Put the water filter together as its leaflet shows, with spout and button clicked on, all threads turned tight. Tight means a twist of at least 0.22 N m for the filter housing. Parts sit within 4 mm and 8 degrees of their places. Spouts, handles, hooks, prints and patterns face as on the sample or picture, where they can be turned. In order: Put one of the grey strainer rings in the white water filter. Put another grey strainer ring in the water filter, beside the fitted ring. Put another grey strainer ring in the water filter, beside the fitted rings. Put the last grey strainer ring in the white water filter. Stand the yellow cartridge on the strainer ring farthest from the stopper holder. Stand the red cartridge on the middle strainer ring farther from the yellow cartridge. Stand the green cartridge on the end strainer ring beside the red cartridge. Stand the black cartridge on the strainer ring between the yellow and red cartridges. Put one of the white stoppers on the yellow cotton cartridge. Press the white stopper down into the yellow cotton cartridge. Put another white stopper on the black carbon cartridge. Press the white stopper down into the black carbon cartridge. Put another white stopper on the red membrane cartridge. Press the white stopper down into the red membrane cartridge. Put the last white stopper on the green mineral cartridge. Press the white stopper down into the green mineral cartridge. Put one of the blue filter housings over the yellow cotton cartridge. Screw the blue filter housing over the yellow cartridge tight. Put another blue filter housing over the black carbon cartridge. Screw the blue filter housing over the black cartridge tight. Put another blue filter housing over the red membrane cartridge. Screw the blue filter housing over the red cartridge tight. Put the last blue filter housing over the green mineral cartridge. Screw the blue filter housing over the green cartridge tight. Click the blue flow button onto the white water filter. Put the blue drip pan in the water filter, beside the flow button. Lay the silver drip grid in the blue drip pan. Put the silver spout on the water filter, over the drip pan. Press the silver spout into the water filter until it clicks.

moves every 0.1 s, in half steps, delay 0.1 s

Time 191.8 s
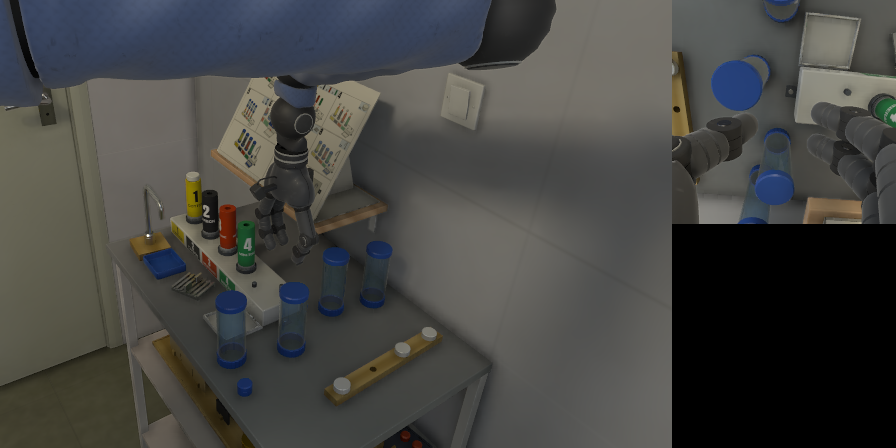C531 R494654479500600501434499575044t500466677i515532678m485532678e541523395

R564514410498498500500e532508406
R561520412e530512405
R559530414e526516409
R556542419e518518418
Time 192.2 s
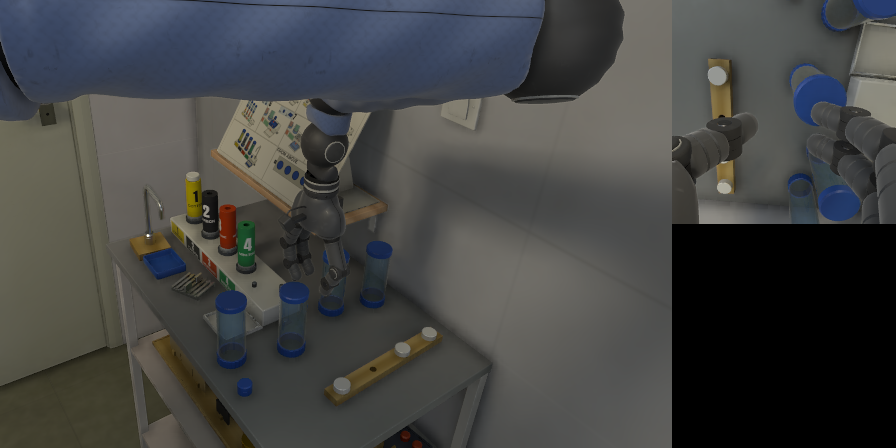C531 R508658460500600500434500575044t500466677i515532678m485532678e548524374

R552556425
R544568434500502500500
R537580443
R529584454e502534476
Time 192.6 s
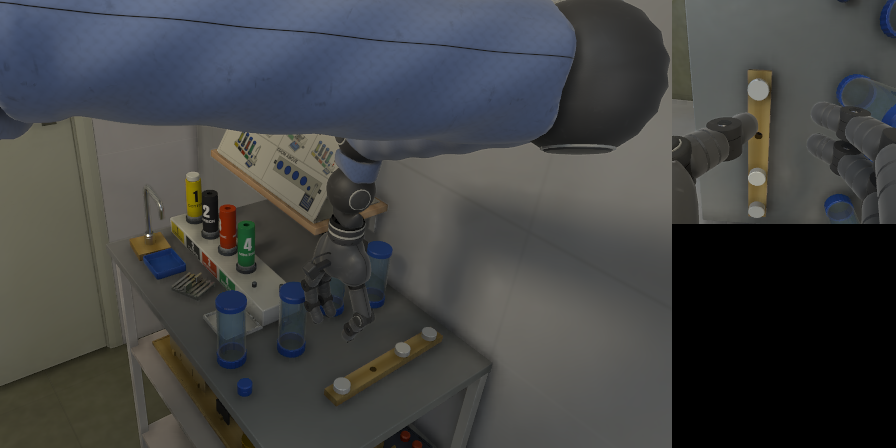C531 R518671445500600500434500575044t500466677i515532678m485532678e551529359

R520578462e499528490
R512558475
R506538485
R501516494
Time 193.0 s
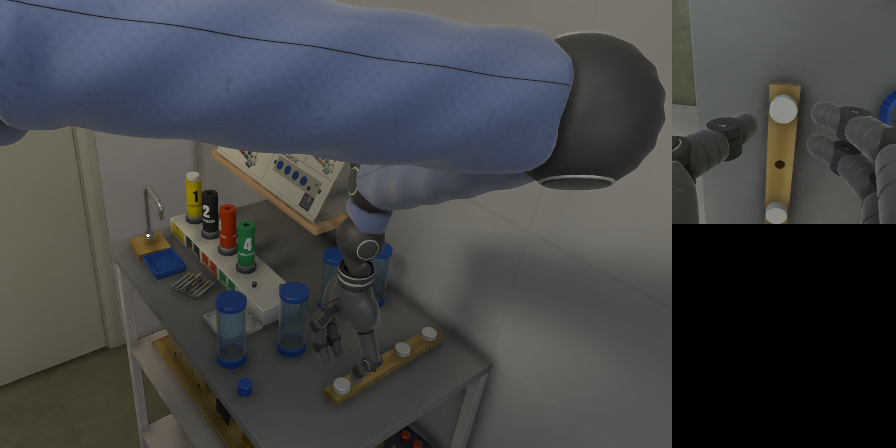C531 R523686438500600500434500575044t500466677i515532678m485532678e551535356

hold
hold
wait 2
R498496500
R498496500500502500500
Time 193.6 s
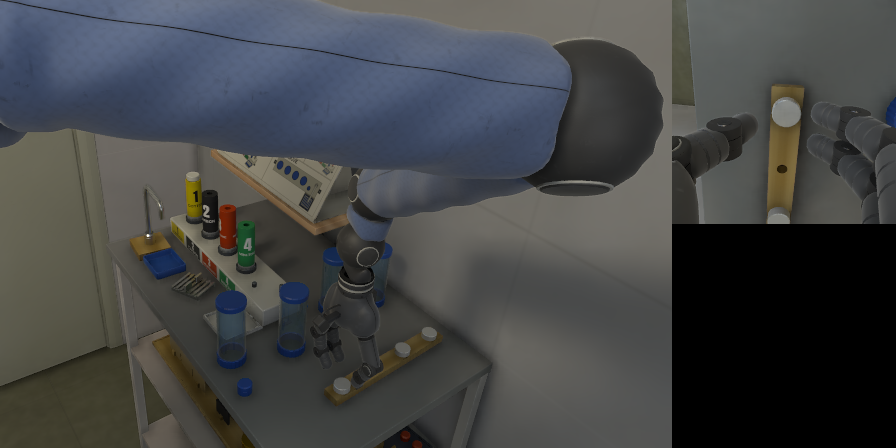C531 R523688438500600500434500575044t500466677i515532678m485532678e551536355

R498496500
hold
hold
R498510500
R500524500
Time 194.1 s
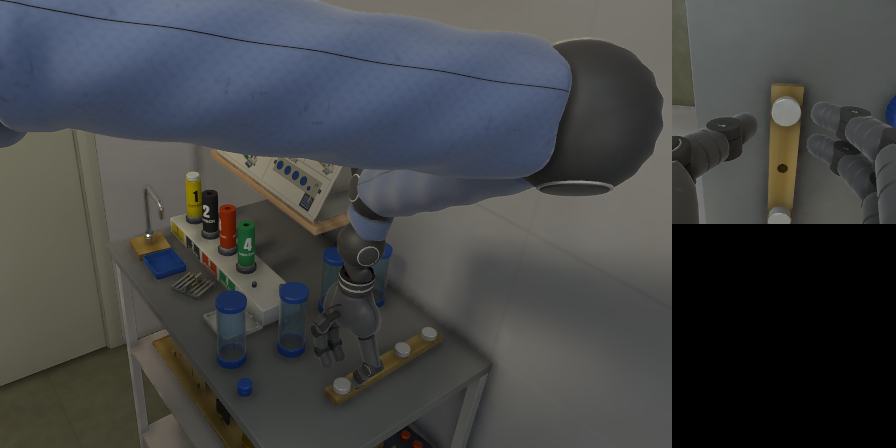C531 R523688438500600500435500576044t500466677i515532678m485532678e551536356

R500534500
R500536500
R498532500
R496524497t500505500i500496500m500497500
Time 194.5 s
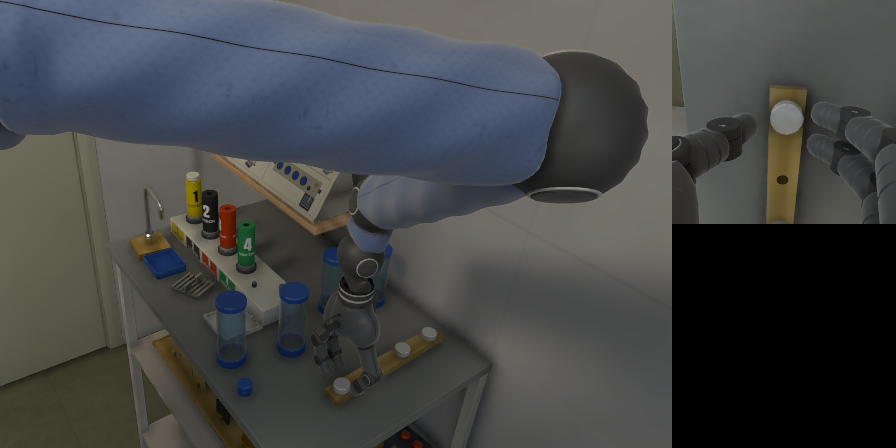C531 R524695438500600500435500576044t500466677i515532678m485532678e550539358

R496510499i500495500m500496500
R496500497502498500500t500505500m500496500
R498496500t500505500i500495500m500496500
R498496498502500500500t500505500i500495500m500496500
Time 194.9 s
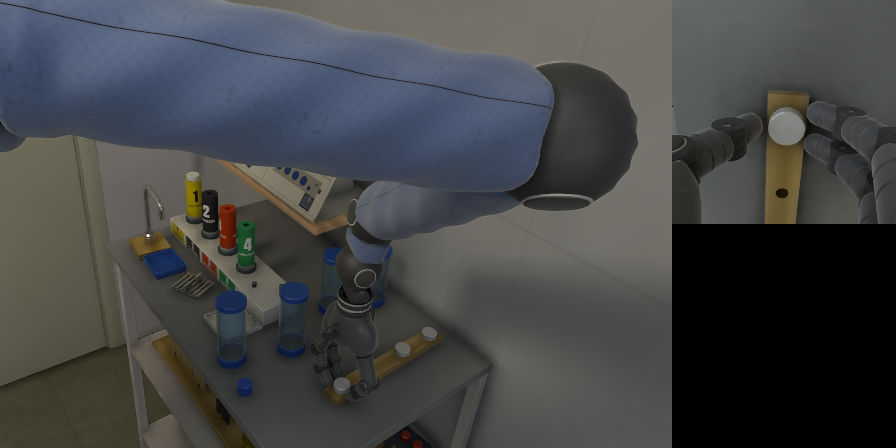C531 R524698438500600500435500576036t500470677i515528678m485529678e550541359

Rt500505500m500496500
Rt500505500i500501500m500496500
R498498500502500500500t500502500m500496500
Ri500499500m500501500
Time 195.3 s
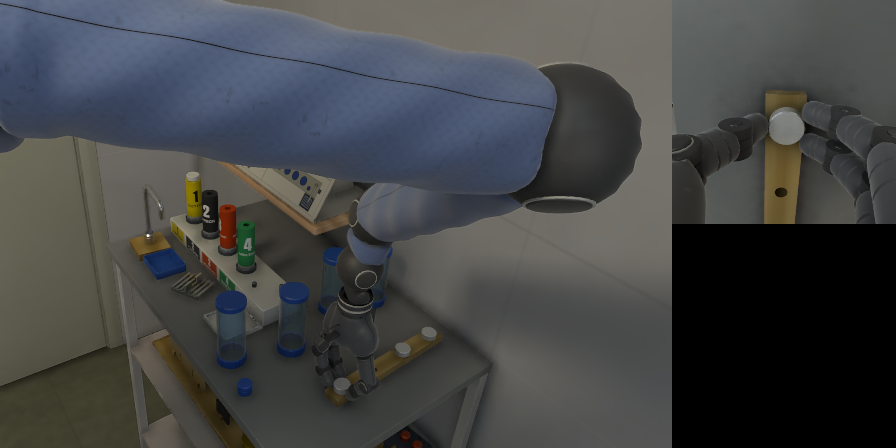C531 R524698438500600501435499576027t500475677i515525678m485525678e550541358

Rt500505498i500496499m500498499
Ri500495499m500497499
Rt500505498i500496499
hold
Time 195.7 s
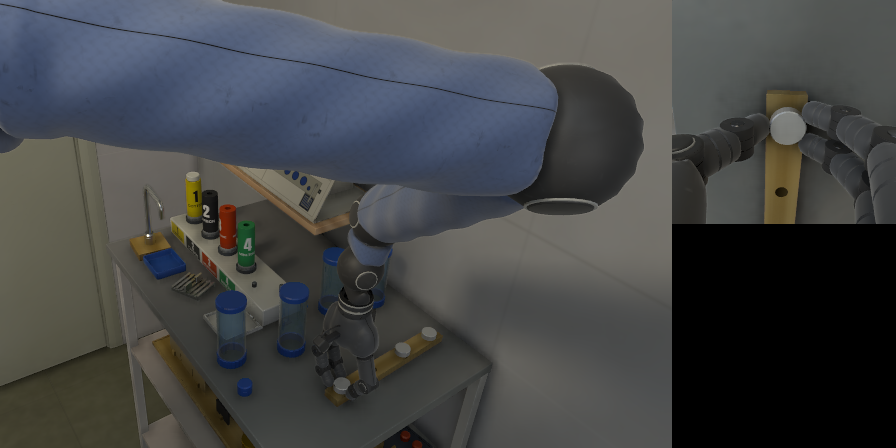C531 R524698438499600502435498576025t500477676i515525678m485524677e550541357

hold
R498490500t500505498i500496499m500497499e499496504
R498482500t500506498i500495499m500496499e502488498
R496474499t500506498i500494499m500496499
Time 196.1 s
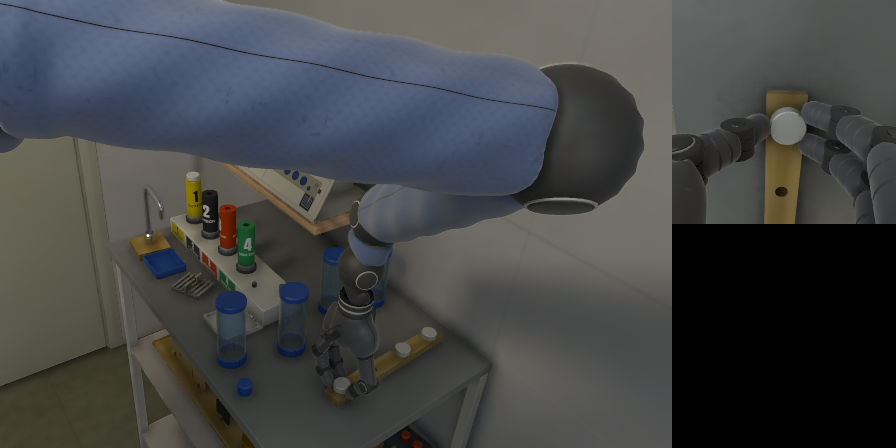C531 R524698438499600502435498576023t500478676i515524678m485524677e550541357

R496470499t500507498m500495499
R496454501i500493498m500495499
R493438505t500508498m500494499
R485418520500498502500i500492498
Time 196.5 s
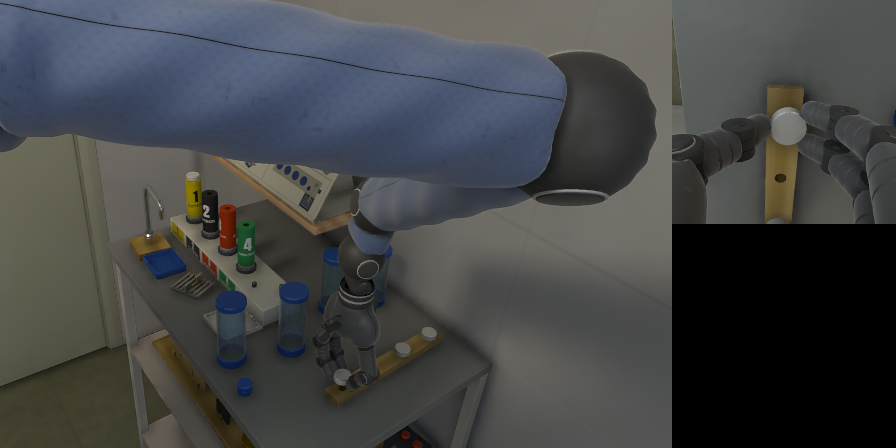C531 R523692438499600502435498576022t500478676i515524678m485523677e551538355

R473406534m500494498e500466512
R467402546498498500500e498464530
R460408555e496466542
R454418562500498500500e492474553
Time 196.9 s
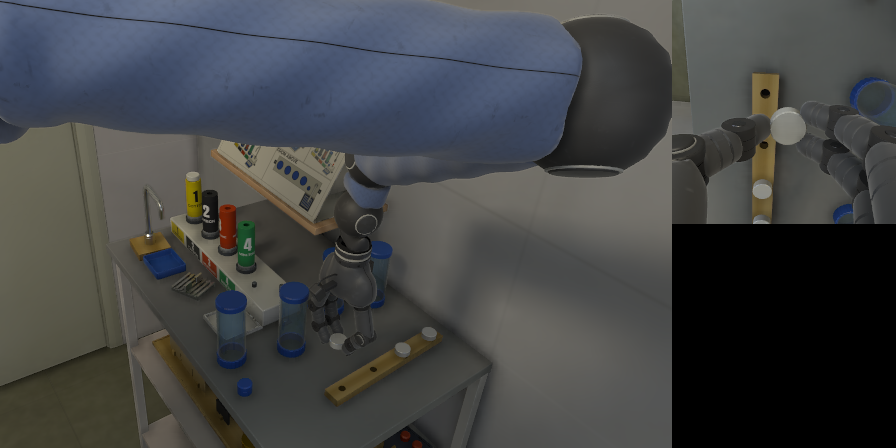C531 R519673445499600502434497575022t500478676i515523678m485522677e551531356

R450428567500498500500e491474561
R445438575
R440452578498498500500
R437464584
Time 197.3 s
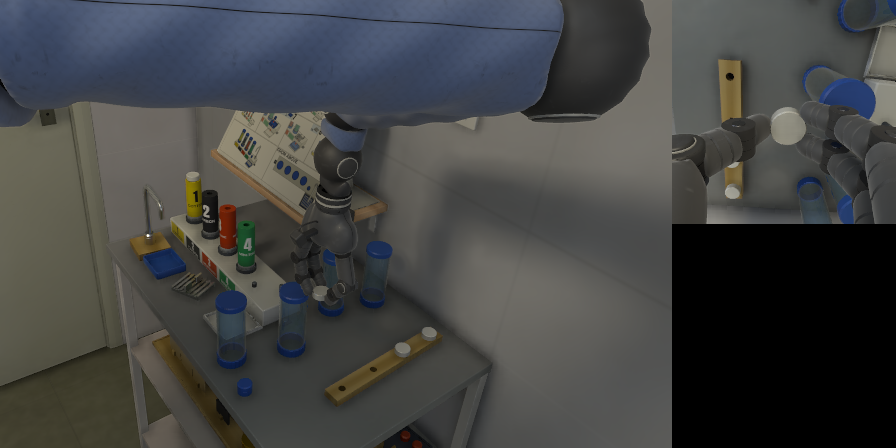C531 R509659459499600502433497574022t500478676i515523678m485522677e549525368

R433474585e472490597
R431480585e465496598
R431482587e461496597
R431488585e458504595
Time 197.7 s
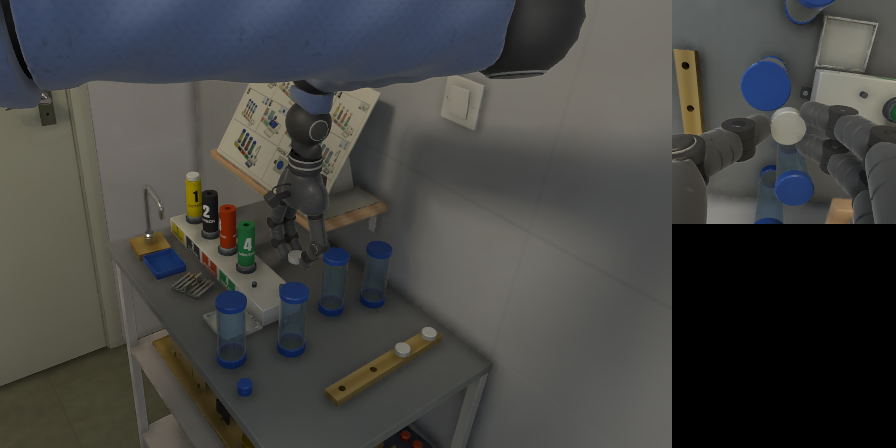C531 R496653477499600502432498574022t500478676i515523678m485522677e543522389

R433488587e456504591
R431492587e455504588
R431494585502498500500
R430488589
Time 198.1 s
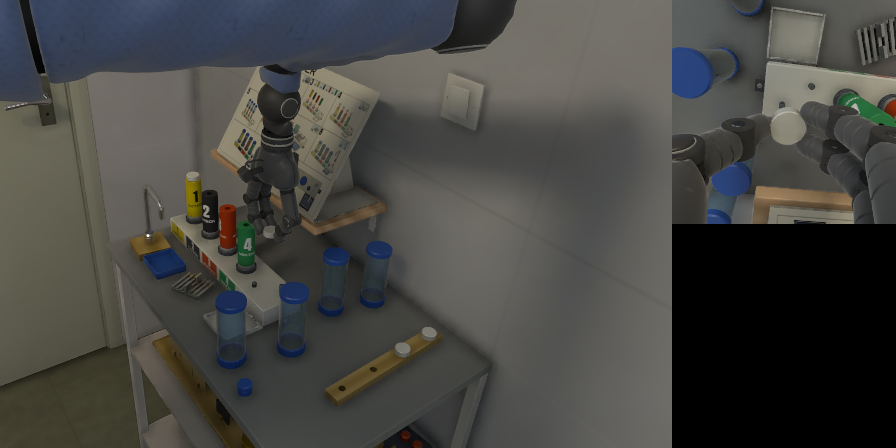C531 R482652496499600501432498574022t500478676i515523678m485522677e533523409

R431492585
R431492587e437504584
R431492587e433502583
R431492587e429506581
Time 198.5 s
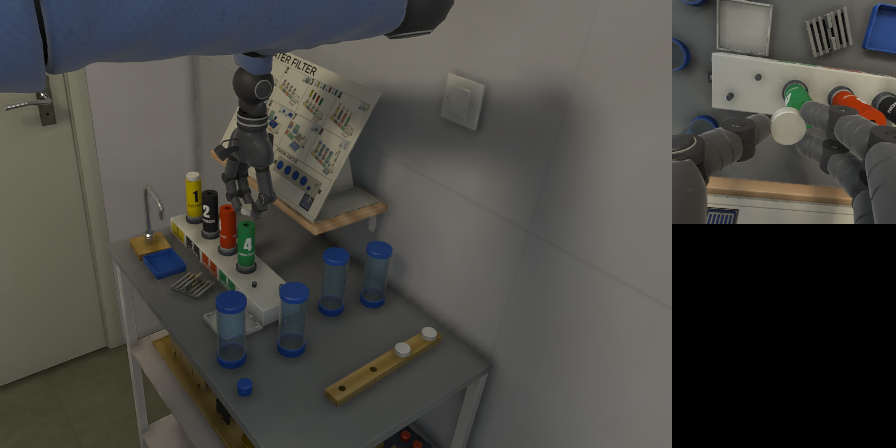C531 R468650514498600502432498573022t500478676i515523678m485522677e521523427

R431492585e426508578
R431494585
R433492585
R436494579
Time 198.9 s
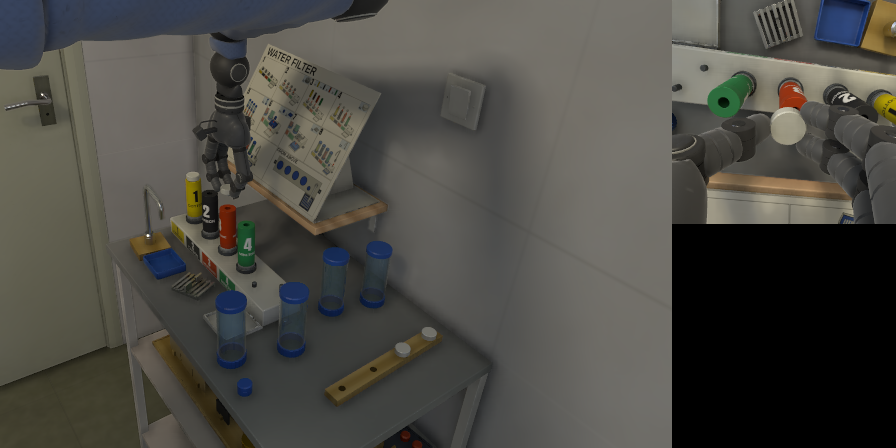C531 R454649533498600502432498573022t500478676i515523678m485522677e505524444

R443492572
R456494552
R471494532
R486494514
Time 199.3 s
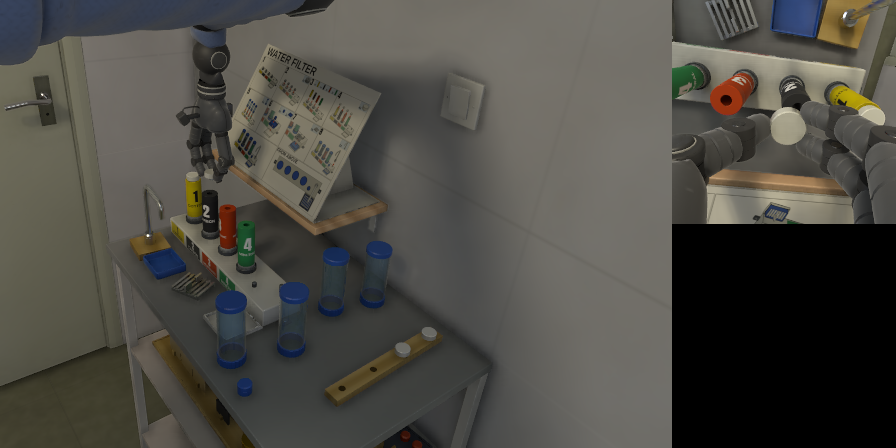C531 R442648548498600501432498573022t500478676i515523678m485522677e490526455

hold
hold
hold
R498520500t500513495i500489496m500492497
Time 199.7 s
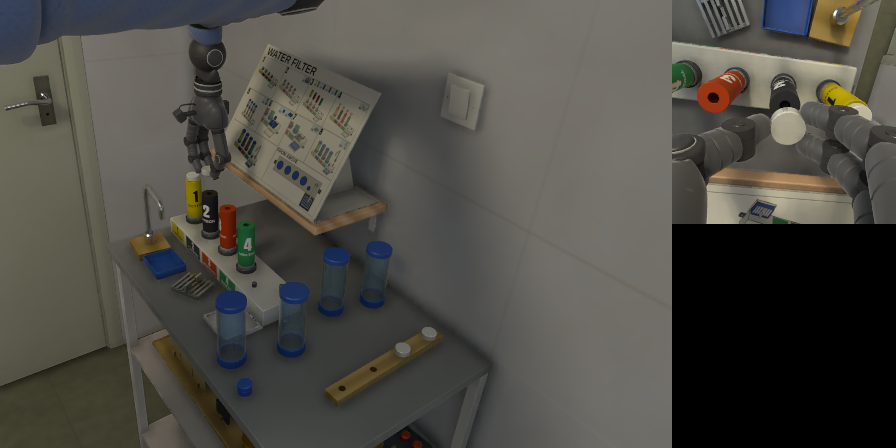C531 R441648550498600502432497573022t500478676i515523678m485522677e488526457

R498540500t500525489i500479492m500482494
R498542500t500534483i500472488m500475490
R498528500t500534482m500474489
R498520498t500534482i500471487m500473489
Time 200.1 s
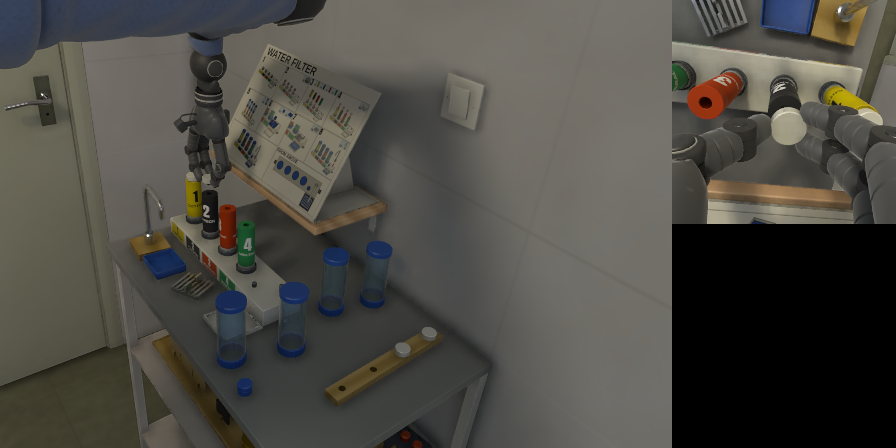C531 R441655551498600502432497573020t500480676i515522678m485521677e487530457

R498518498i500470487
R496518497t500535481i500469486m500472488
R496516497t500527487i500476491m500479492
R496510499t500510497i500492498m500493498
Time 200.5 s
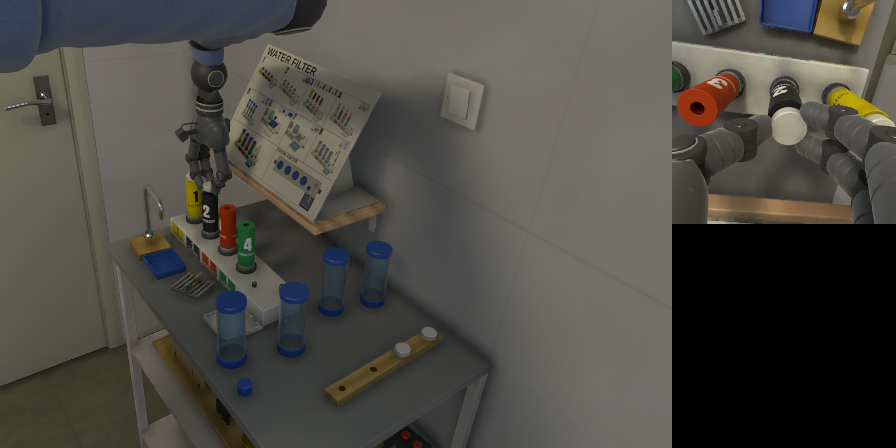C531 R441659551498600502432497573019t500480676i515522678m485521677e486533457

Rt500499500i500501500m500501500
Rt500498500i500502500m500502500
R498498498t500497500i500503500m500503500
R498484498t500497500i500504500m500504500
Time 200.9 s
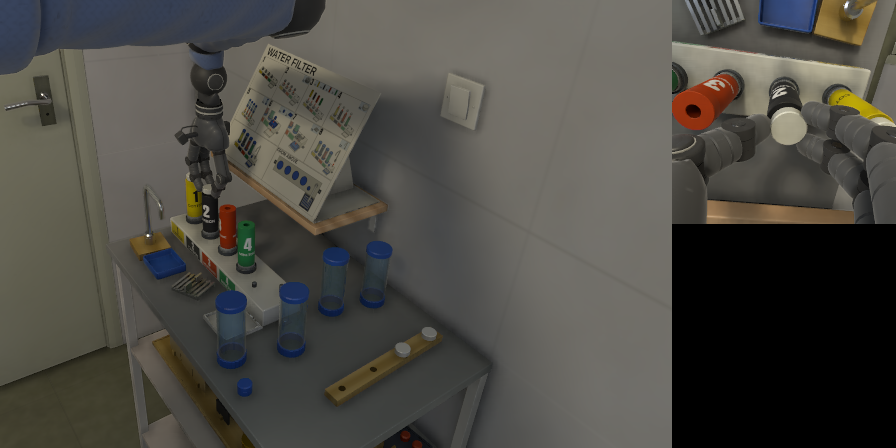C531 R441661551498600502432497573024t500478676i515524678m485523677e486534457

R496468499t500491500i500507500m500508500
R489462504498502498500m500506500
R482470512i500503500m500503501
R472484524498500498500
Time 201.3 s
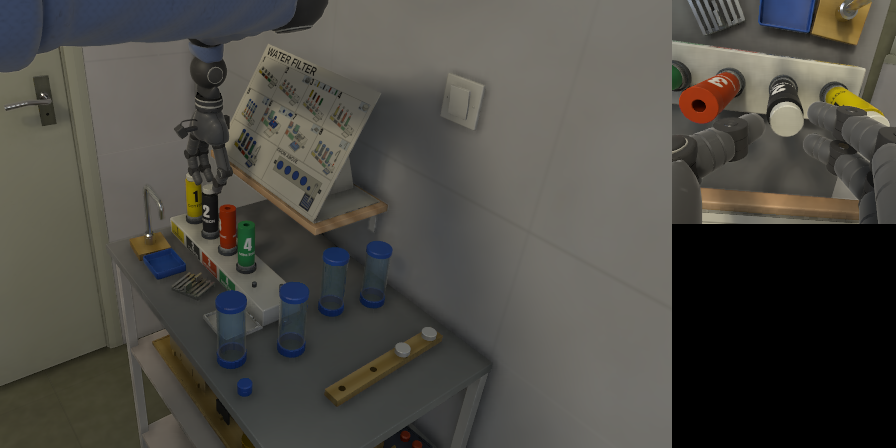C531 R441656551499600502432498573037t500470676i515530678m485530677e486532458

R469496532498500498500i500499500
R472508524
R484516512
R496522501
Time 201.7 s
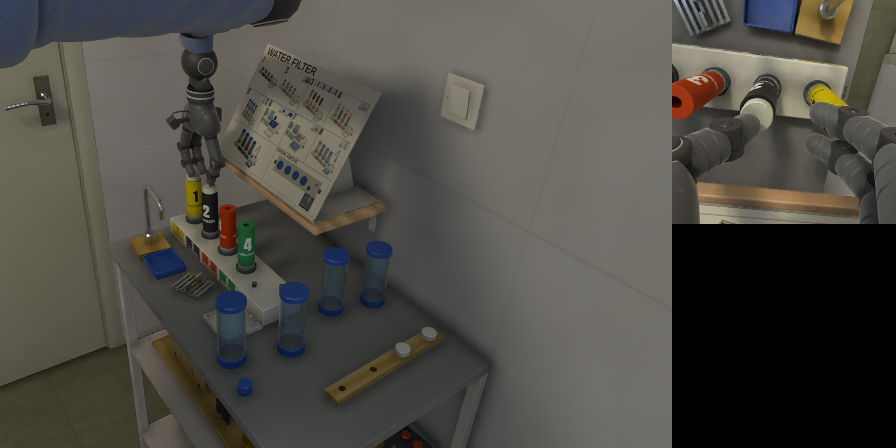C531 R435655557500600501432499574040t500468676i515531678m485530678e477532462

R498522498
R496526497500500500500t500500501
R496530499
R494530499
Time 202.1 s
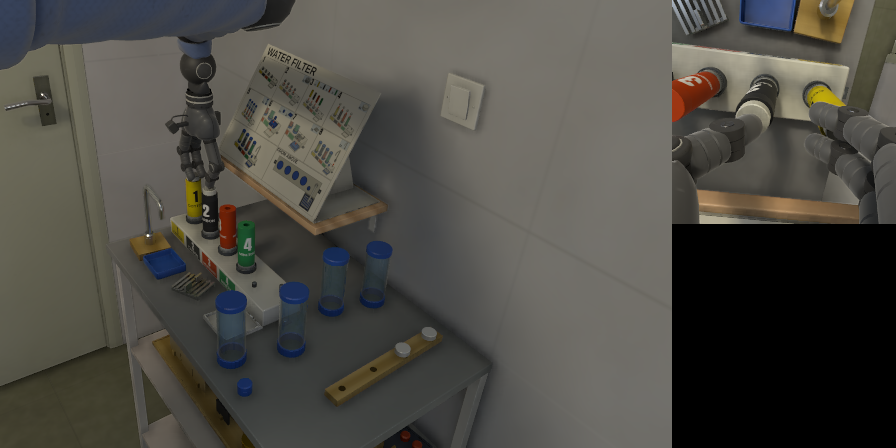C531 R435658557501600500432501574038t500470675i515531678m485530678e474534464

Rt500497503
hold
Rt500496503
R496526497t500494503i500502500m500502500
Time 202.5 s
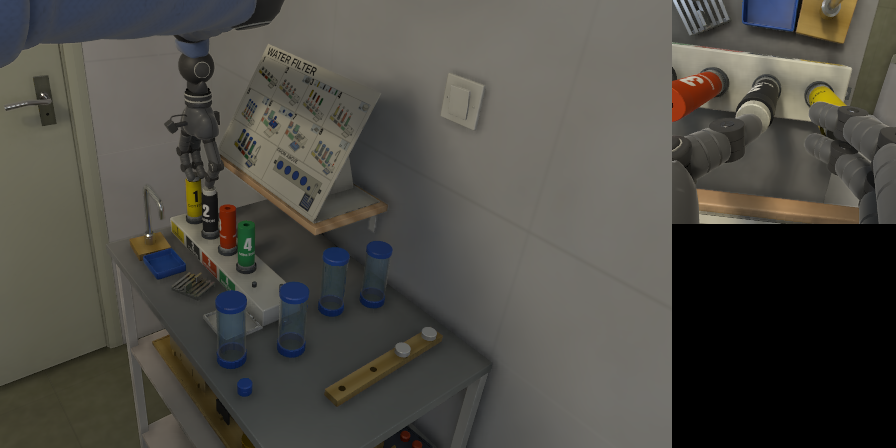C531 R435658557502600498433503574038t500470675i515531678m485530678e471534465

R496510497t500493504
R497492495m500502500
R499478494t500494503
R504470486
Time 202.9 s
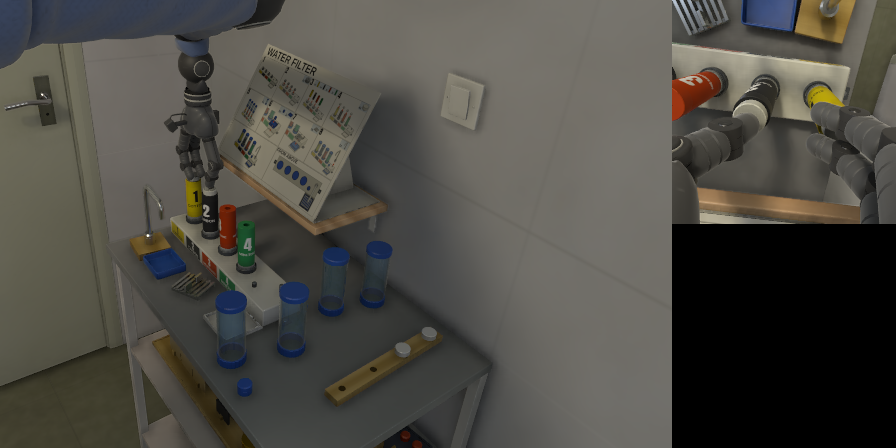C531 R435657558502600498432502574044t500466678i515532678m485532678e472534465

R518468472504498503500t500501499e541474482
R531474456t500503498e548458477
R549482439500498500500e562464465
R562488424500498500500e580482449
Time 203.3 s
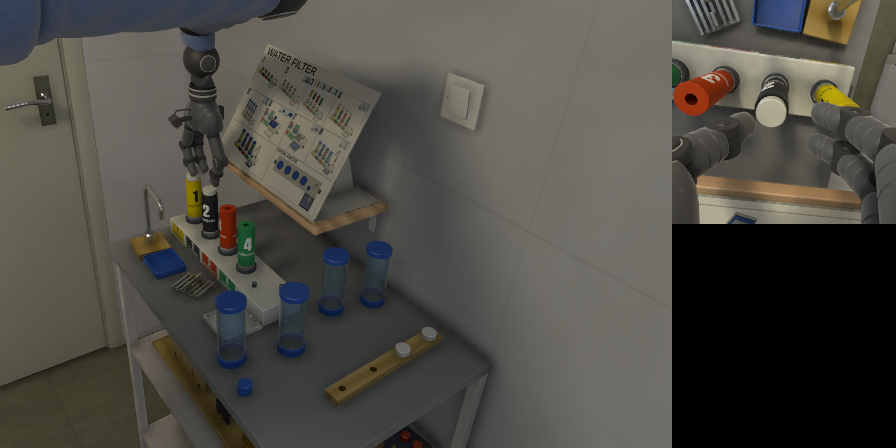C531 R439652553501600501432500573045t500464678i515532678m485532678e482527460

R571496417500496502500e589494442
R573498416e586492438
R571504415498498500500
R571502417498498500500
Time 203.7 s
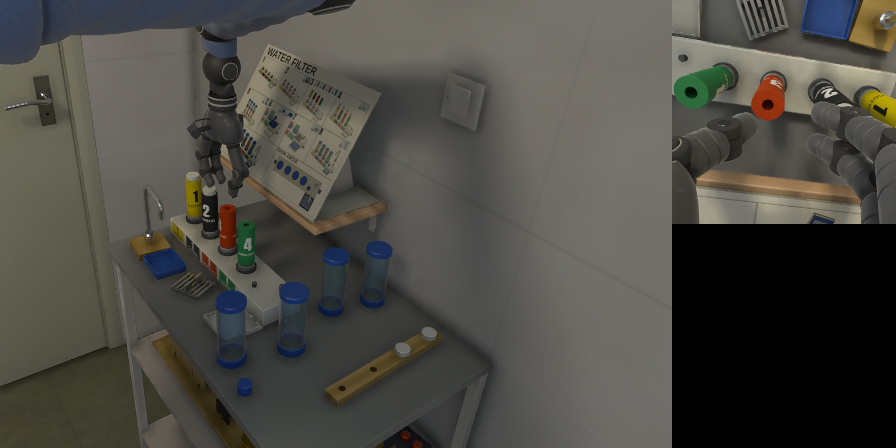C531 R453651536500600501430499572044t500466677i515532678m485532678e501523447

R571506415498496500500
R573506416
R571508415e565500429
R573510416498498500500e561506426
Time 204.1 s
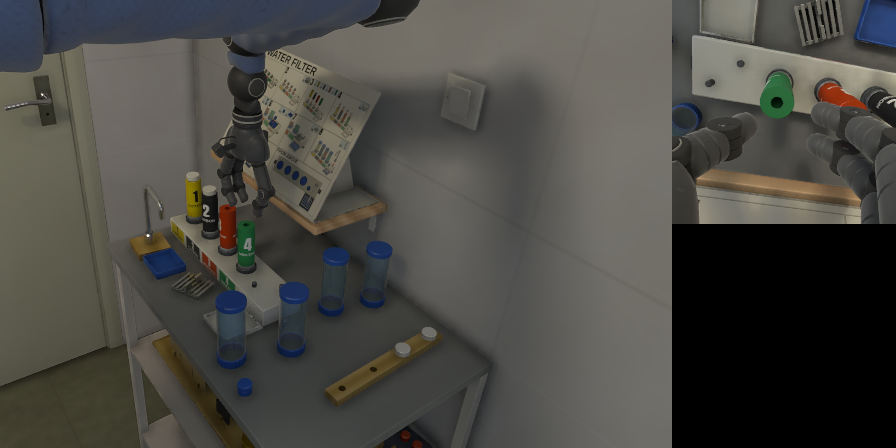C531 R469653519500600501429500570044t500466677i515532678m485532678e517523431

R573512418
R573516418498498500500
R574518420500498500500
R576518422
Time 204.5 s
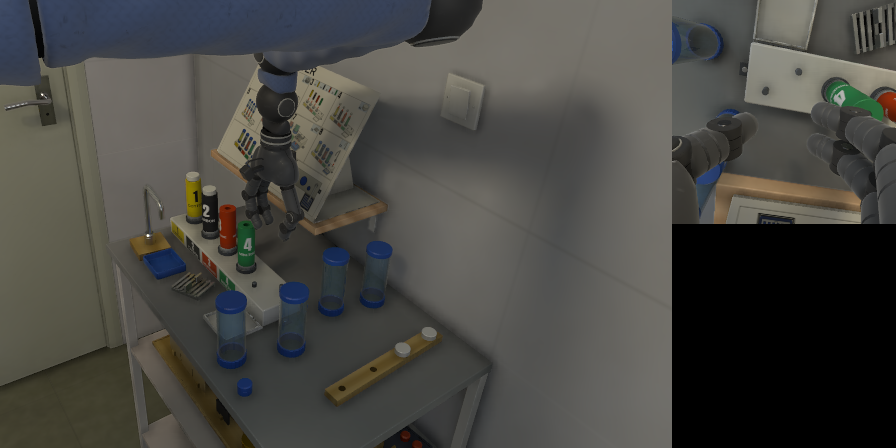C531 R485656501500600500428500569044t500466677i515532678m485532678e530523414

R580518425
R581518429e538506423
R584522436e530504432
R588524440500502500500
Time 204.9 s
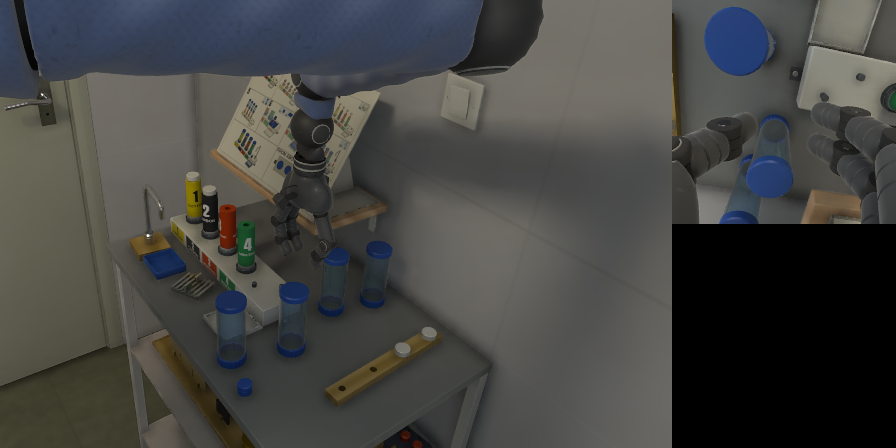C531 R502660485500600501427500569044t500466677i515532678m485532678e540525396

R589530444500504500500
R592536449
R593538461500504500500e514516460
R592544465500506500500e509518469
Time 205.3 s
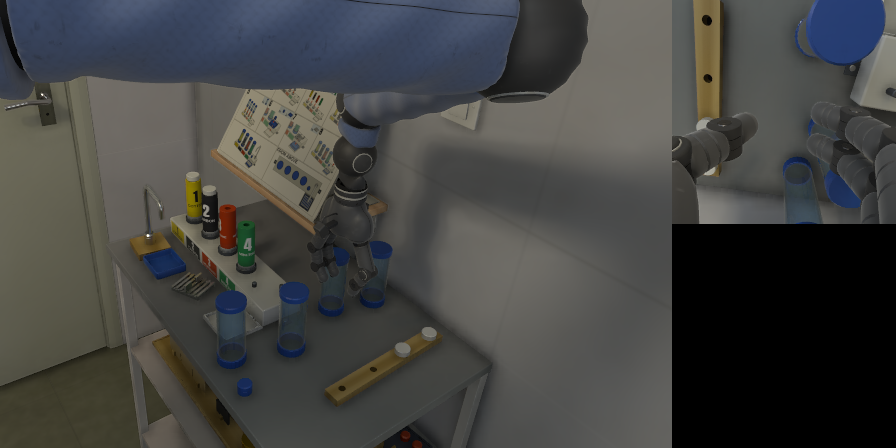C531 R522667474500600501429499570044t500466677i515532678m485532678e545528382

R591548471500506498500e505524479
R591548475500506498500e502526488
R582554478500506498500e499530494
R571546482500508498500
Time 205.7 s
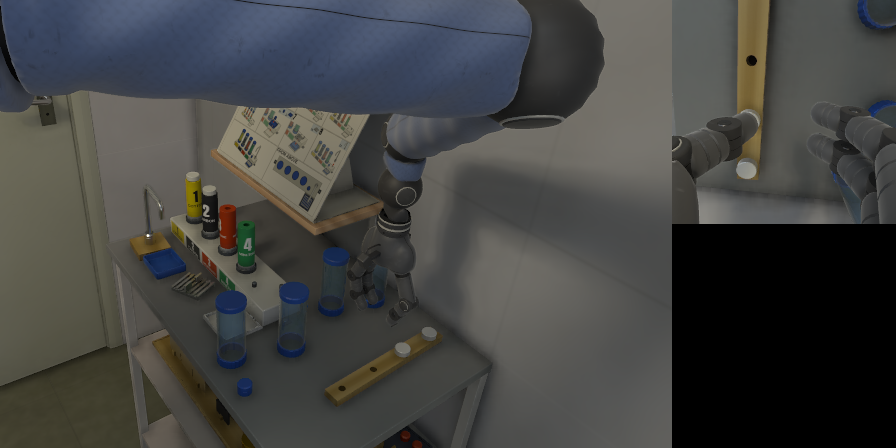C531 R542678468500600500431500573044t500466677i515532678m485532678e547531377

R550538487
R530528490500504498500
R511512496
hold
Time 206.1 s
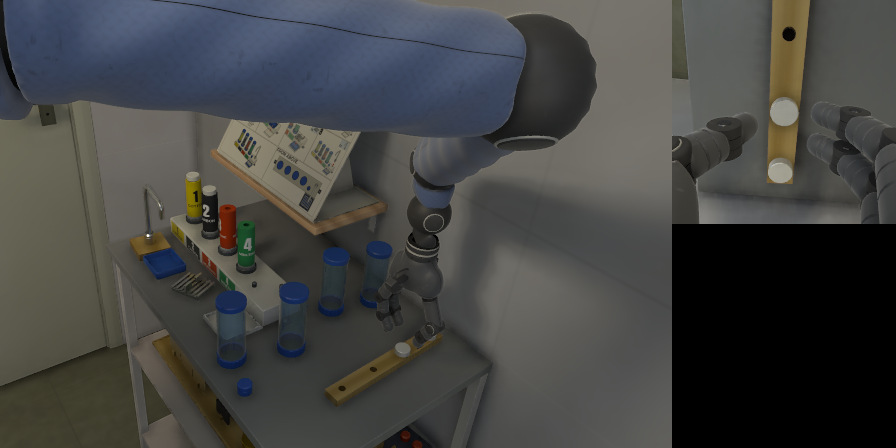C531 R554687465500600500434500576044t500466677i515532678m485532678e547536376

hold
hold
R498510500e497520504
R498526500
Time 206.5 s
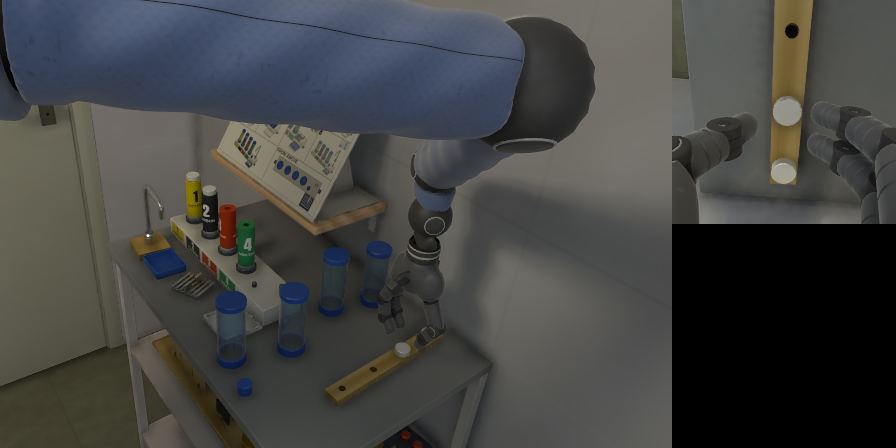C531 R554687465500600500435500576044t500466677i515532678m485532678e547536376

R498538500500498500500
R498536502
R496532499
R498522500t500505500i500496500m500495500
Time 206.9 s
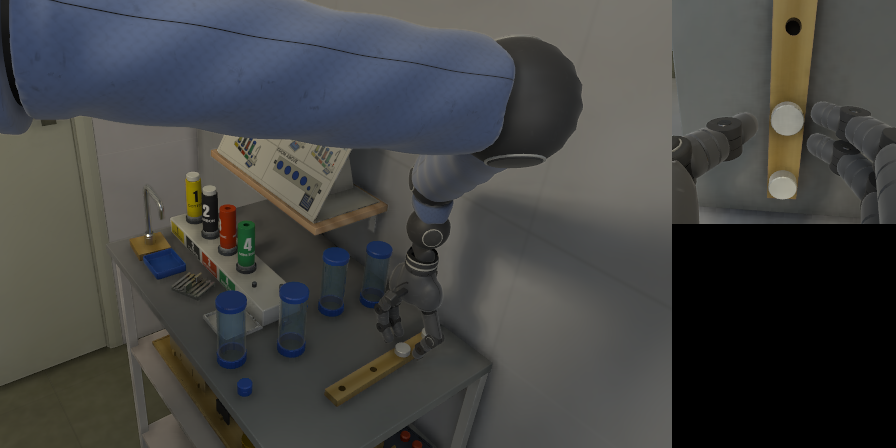C531 R555695465500600500434500575044t500466677i515532678m485532678e545541378

R496510497t500506500i500495500
R498500498502500500500t500506500m500494500
R498496500t500506500i500495500m500499500
Rt500506500i500495500
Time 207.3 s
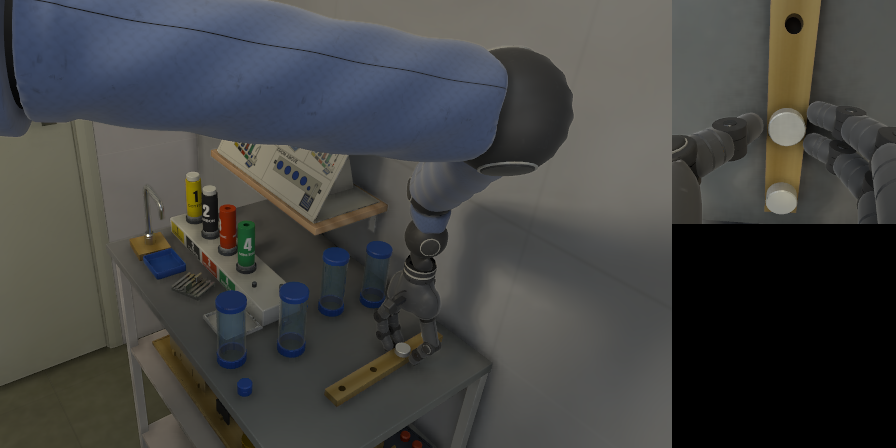C531 R555698465500600500434500575035t500471677i515528678m485528678e545544379

R498496500502500500500t500506500i500495500
R498496500t500502500i500499500m500498500
R498496498502500502500t500504498i500497499m500495499
Rt500504498i500496499
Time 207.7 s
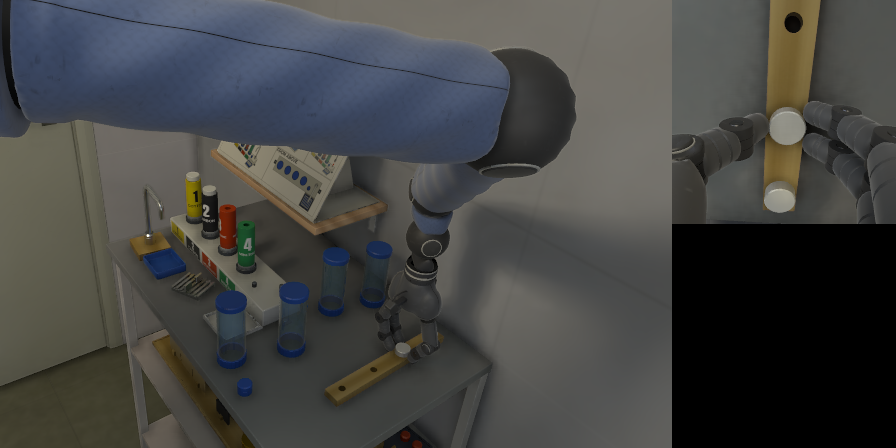C531 R555698465500600501434499575029t500476677i515526678m485528678e545544378

Rt500506498i500495499m500495499
R496498499i500495499
hold
hold
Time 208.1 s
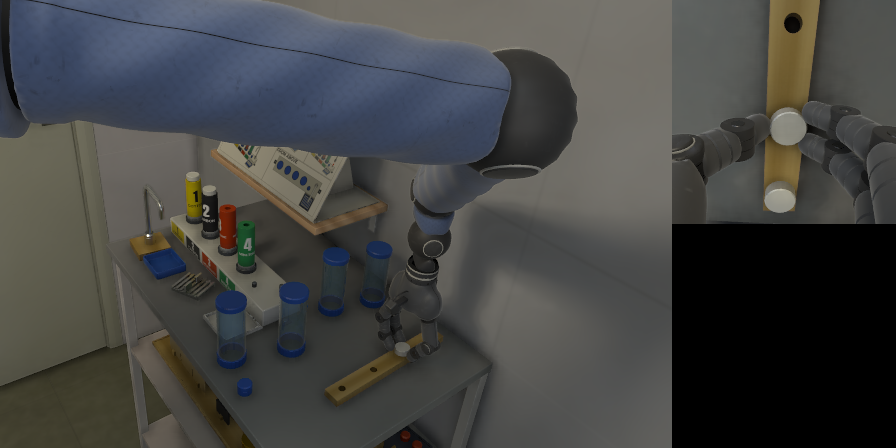C531 R554698465498600502434498575024t500477676i515524678m485524678e545544378

R498490498e501508496
R498482498
R498476500
R496468501t500505498i500494498m500497499
